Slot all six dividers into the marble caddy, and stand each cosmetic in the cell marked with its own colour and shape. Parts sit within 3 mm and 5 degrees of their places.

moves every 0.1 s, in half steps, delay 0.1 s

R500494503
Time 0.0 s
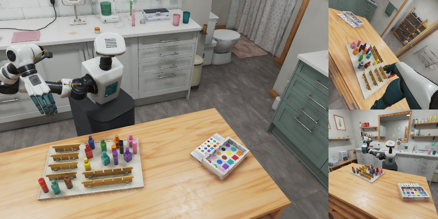C540 R386663454500600500569500428096t515488623i521606624m504606625r487607622l472604602e320669502

hold
Ri501500500r500489501l500498501
R502496504i502500500m501500500r500458494l502476507
Ri502500500m502500500r502437467l506446496
Rm502500500r503450447l507439468
Rr502477457l505462455
Rl501489465
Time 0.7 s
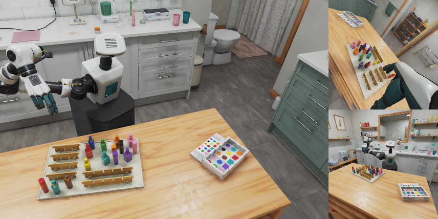C540 R386663454500600500569500428096t515488623i523605624m506606625r489543590l477549597e320669502

Rl500500486
Rt500501500i501499500m500499500r500501495l500501494
R500490503t500512501i500485501m500488500
R500486503i500485501
R502484504t500514501i500487500m500488500
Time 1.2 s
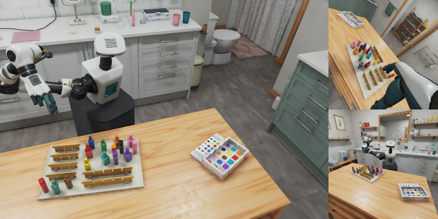C540 R386663454500600500569500428096t515491624i524601625m506603625r490540567l478539561e320669503

Rt500512500i500489500m500488500
Rt500513500i500488500m500488500
Rt500513500i500488500m500488500
Rt500512500i500488500m500488500
Rt500510500i500488500m500488500
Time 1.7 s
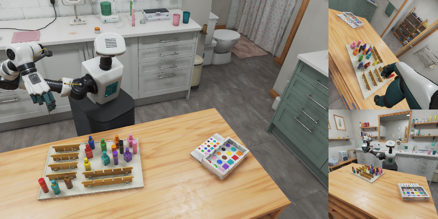C540 R386661454500600500569500428053t515512624i523579625m506583625r490540566l478539560e320665506

Rt500509500i500488500m500488500
R501494506t500509500m500488500
R502490507t500510500i500495500m500495500
Rt500504500i500497500m500494500
Rt500504500
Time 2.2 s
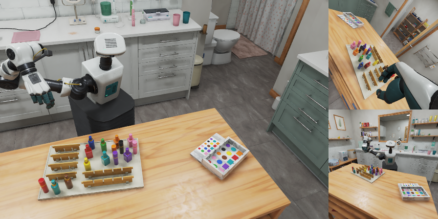C540 R386661454500600500569500428022t515527625i523564625m506565626r490540566l478539560e320664507

Rt500502499i500498499m500497499l501500499
Rt501510497i499495498m500496498r500500498l501500498
Rt500503499i500499499m500498499r500500499l500500499
R499492504t500505499i500498500m500497499r500500499l500500499
R498486506t500508498i500496500m500495499r500500497l500500497e496500492
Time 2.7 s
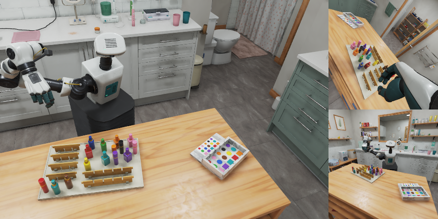C540 R386660454500600500569500428009t516535623i523559624m506560624r490540565l479539559e320664508

R498476506498500499500t501510497i499495499m500495498l501501497e493492490
R498466506t499494502i500503501m500504502r500500502l500500502e491480488
R501458506r500500502l500500502e491468488
R501450506t499491503r500500502e490456493
R501442506r500500501l500500501e492442504
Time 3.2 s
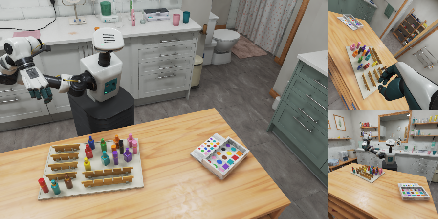C540 R385653455501600500569499428011t515534624i523560625m506561625r490540565l478539559e318655509

R500438503e494430515
R502442501e495440506
R503448502498500499500e491450498
R503456502l501500500e490462490
R502454501e492458497
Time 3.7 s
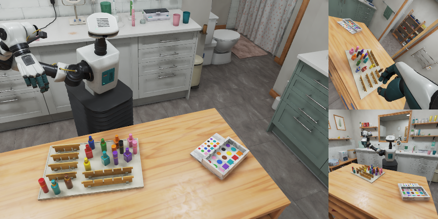C540 R385640455501600499569499428014t515532624i523561625m506562626r490540566l478539559e317638513

R502456501e494458495
R503456502e492458497
R503458502e494460495
R503456502e494456498
R503456502e495458496
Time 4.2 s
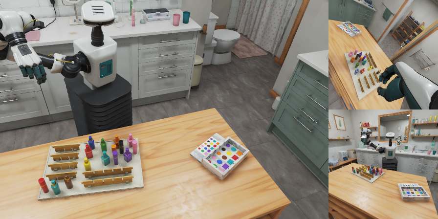C540 R385629455501600499569499428014t515532624i523561625m506562626r490540566l479539559e315625515

R503458502e494458495
R503458500e495458496
R504460501e495462494
R504456501500500500500e497456498
R504456501e495456496
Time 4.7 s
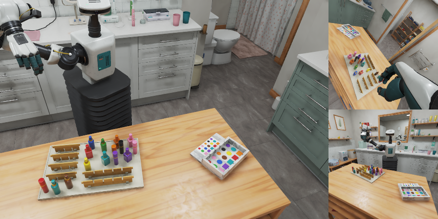C540 R385620455501600499569499428014t515532624i523561625m506562626r490540566l479539559e315615516

R504454501e497454498
R504458501e495460494
R503458500e497458498
R504460501e497460498
R504458501e498458499
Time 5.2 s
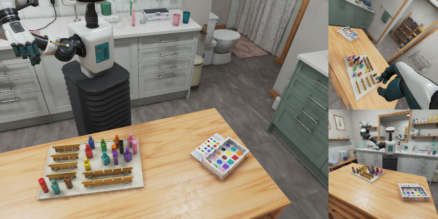C540 R385610455501600499569499428014t515532624i523561625m506562626r490540566l479539559e314602517

R504460501500500500500e496464492
R506460499e496464492
R506460499e496462492
R504458498e496460495
R504460501502500501500e498462493
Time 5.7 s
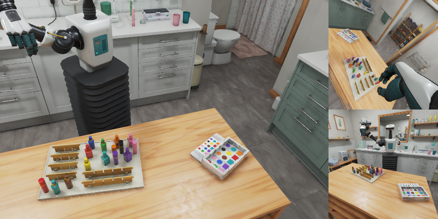C540 R385600455501600500569499428014t515532624i523561625m506562626r490540566l479539559e314589518

R504462501e494468488
R506466499e490482477
R506476499e491492478
R504484498e495498486
R506496499e499504492
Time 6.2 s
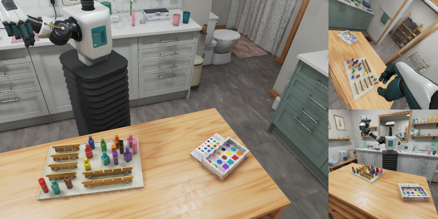C540 R385592455500600500569500428014t515532624i523561625m506562626r490540566l479539559e313581517

Re500504497
hold
hold
hold
hold
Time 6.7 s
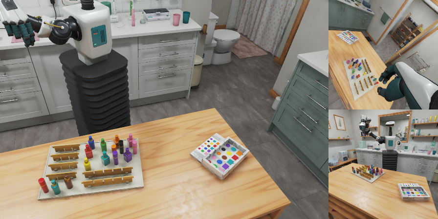C540 R385592455500600500569500428014t515532624i523561625m506562626r490540566l479539559e313580517

R503494500
R504494495
R503494490498500499500
R503496482497500498500
R502496477495502496500
R503496470494502495500
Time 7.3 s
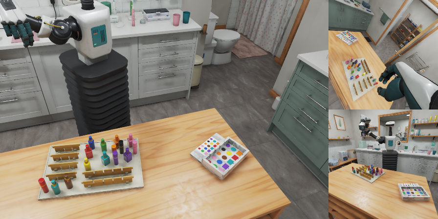C540 R385592452502600499569498428014t515532624i523561625m506562626r490540566l479539559e313582514

R500496463492502494500
R499498457492502494500
R500500453492504494500
R501500448493506492500
R501504441492506491500
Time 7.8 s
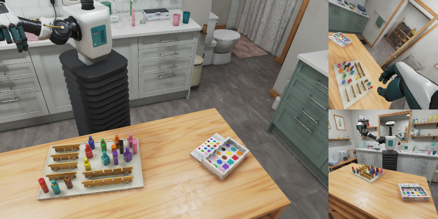C540 R384592442506600493567490426014t515532624i523561625m506562626r490540566l479539559e313589507

R501508436492506491500
R501512431493508490500
R503516430493510490500e523572440
R507522428493510490500e529580437
R508526426493512490500e535578439
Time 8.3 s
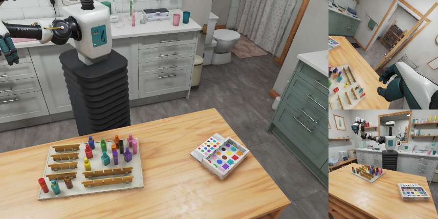C540 R384595425515598486561480423014t515532624i523561625m506562626r490540566l479539559e316603494

R509532424494514491500e539576447
R513540425496514489500e547578447
R518548426497514490500e551578451
R523556430499516492500
R525560434500516493500
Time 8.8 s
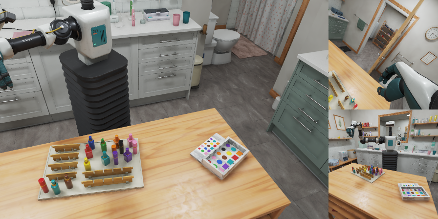C540 R387607404523595480548471417014t515532624i523561625m506562626r490540566l479539559e330626478

R531566438502516494500
R537572443504516495500
R543576449504516498500
R547580457506516499500
R552582467506516499500
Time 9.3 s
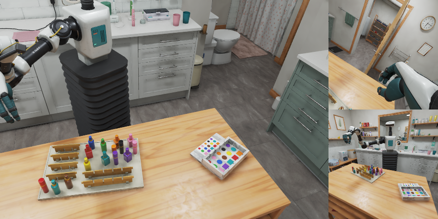C540 R394624390525595480536472411014t515532624i523561625m506562626r490540566l479539559e346641472

R558582476507516500500
R562582484508514503500
R566580492508512506500
R570578500508512506500
R571572508508510506500
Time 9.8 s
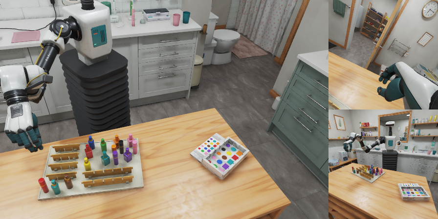C540 R411649383520597485523480405014t515532624i523561625m506562626r490540566l479539559e373659471

R571568515508508506500
R572564521508508509500
R571558525507506510500
R570550530506504509500
R566544532506504509500
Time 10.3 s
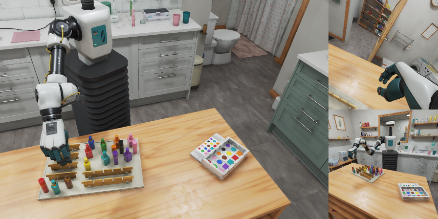C540 R428665386514599490518488402014t515532624i523561625m506562626r490540566l479539559e390666476

R562540534506504509500
R558532533504502508500
R552526534504502508500
R546522532504502508500
R543518529502500507500
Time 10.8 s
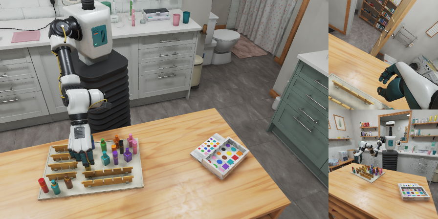C540 R443676394506600494516494402014t515532624i523561625m506562626r490540566l479539559e405670483

R537514528501500506500
R529510524502500504500
R521506518502500504500
R515502514
R510498510
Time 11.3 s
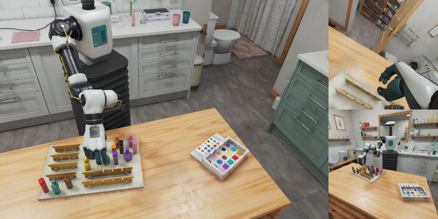C540 R451680400501600497516496401014t515532624i523561625m506562626r490540566l479539559e413671487

hold
R500496503
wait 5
R498496503
hold
hold
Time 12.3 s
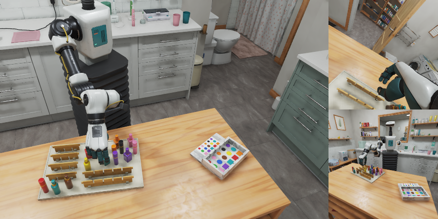C540 R453680401501600497516497401014t515532624i523561625m506562626r490540566l479539559e414671488

hold
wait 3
R501508498
R502522494
R502546494
R502564494
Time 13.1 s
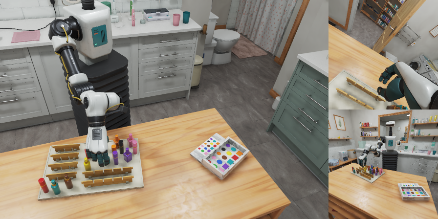C540 R453686399501600497516497401014t515532624i523561625m506562626r490540566l479539559e413672489

R502582497
R500584500
R500578503
R500566503
R500554503
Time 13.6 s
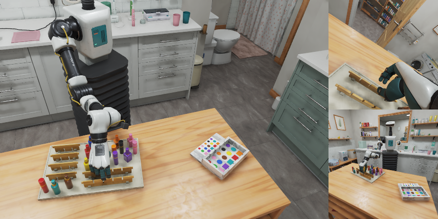C540 R453706399501600497516497401014t515532624i523561625m506562626r490540566l479539559e410678493

R500542503
R500528503499498502500
R500516503
R500504503
hold
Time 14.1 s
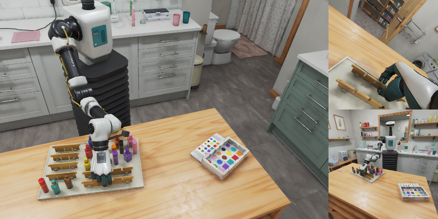C540 R453714398500600496517497402014t515532624i523561625m506562626r490540566l479539559e410679494

hold
Rt500505500i500495500m500494500
hold
Rt500505500i500495500m500494500
Rt500505500i500494500m500494500
Rt500505500i500495500m500495500
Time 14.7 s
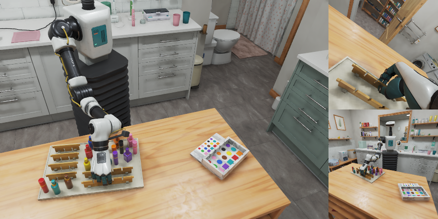C540 R453714399500600496517496402003t515537625i523556626m506555626r490540566l479539559e410679494

Rt500503499i500499499m500498499
Rt501509496i499497498m500497497r500500499l500500499
Rt502515494i499495497m500494496r500500497l500500497
Rt502516494i498493497m499493496
R500484503m499492496r500500497l501500497
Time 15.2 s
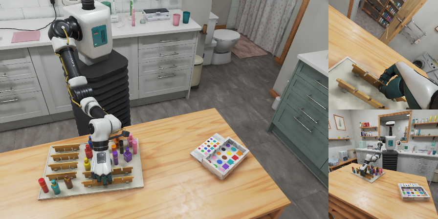C540 R453714398500600496517496402000t515539624i524554625m507554625r490540564l479539558e410679494

R500468503500496500500r500500497l501501498
R502442504498492499500i499493497l501501498
R508422506500488500500r500500497l500500498
R524410511500480500500
R542410517500476500500r500501497l500500498
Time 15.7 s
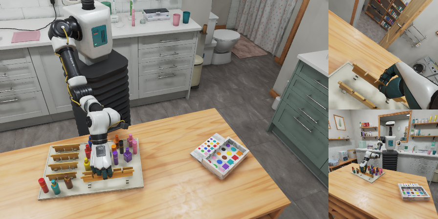C540 R454702399501600496523496403000t515540624i523554625m506554625r490540560l479540554e410678492

R556432522500476500500
R562456524500478500500
R550480520500482500500r500501498l500501499
R532490514500488500500
R514494508
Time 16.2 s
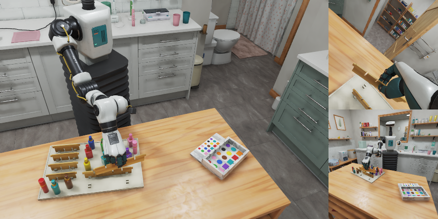C540 R467690403501600496541496409000t515540624i524554625m506554625r490541557l478541552e418671491

Rr499501499l500501499
hold
hold
B502502502
B507506506
